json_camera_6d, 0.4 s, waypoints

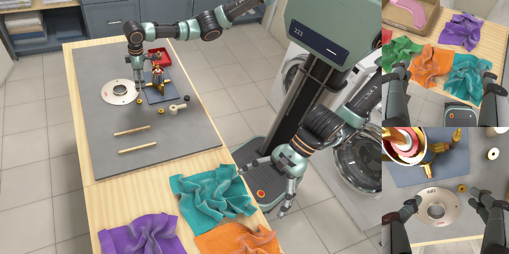R -228 -208 1205, -6 62 78, 21 77 -60, 89, tips 0 -54 145, 12 53 146, -12 52 147. L 192 171 734, -51 77 38, -62 -64 46, 126, tips 0 75 145, 12 -74 147, -12 -74 147. Base. Camera 933, 7 -62 -78
{"right": {"position": [-0.228, -0.208, 1.205], "rotation": [0.975, -0.131, 0.181, 0.215, 0.771, -0.599], "gripper": 0.089, "thumb": [0.000, -0.054, 0.145], "index": [0.012, 0.053, 0.146], "middle": [-0.012, 0.052, 0.147]}, "left": {"position": [0.192, 0.171, 0.734], "rotation": [-0.597, 0.003, -0.802, -0.618, -0.640, 0.457], "gripper": 0.126, "thumb": [0.000, 0.075, 0.145], "index": [0.012, -0.074, 0.147], "middle": [-0.012, -0.074, 0.147]}, "base": [0.000, 0.000, 0.000]}

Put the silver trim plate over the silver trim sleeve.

{"right": {"position": [-0.239, -0.183, 1.226], "rotation": [0.962, -0.167, 0.217, 0.265, 0.765, -0.587], "gripper": 0.090, "thumb": [0.000, -0.054, 0.145], "index": [0.012, 0.053, 0.146], "middle": [-0.012, 0.053, 0.146]}, "left": {"position": [0.192, 0.171, 0.734], "rotation": [-0.598, 0.003, -0.802, -0.617, -0.640, 0.458], "gripper": 0.126, "thumb": [0.000, 0.075, 0.145], "index": [0.012, -0.074, 0.147], "middle": [-0.012, -0.074, 0.147]}, "base": [0.000, 0.000, 0.000]}
